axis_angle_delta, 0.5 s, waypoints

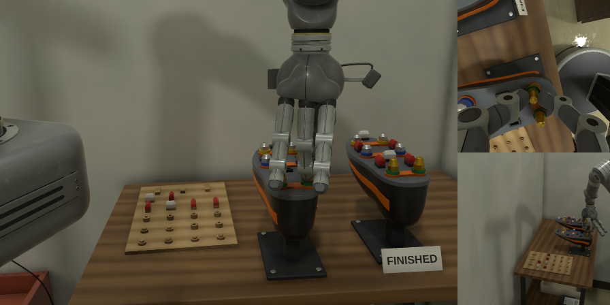R 517 -202 186, -6 -1 -100, -99 -14 6, 10, tips 0 -18 176, 30 117 164, 0 15 178, -30 117 164. Base. Camera -159 -379 427, 86 40 -30, 41 -91 -3

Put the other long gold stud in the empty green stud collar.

position: 0.0 0.0 -0.1; rotation: 0.00 0.00 -1.00 60.9; gripper: 0.0; thumb: 0.0 0.4 -0.2; index: 0.0 0.0 0.0; middle: 0.0 -0.4 -0.1; ring: 0.0 0.0 0.0
base: 0.0 0.0 0.0
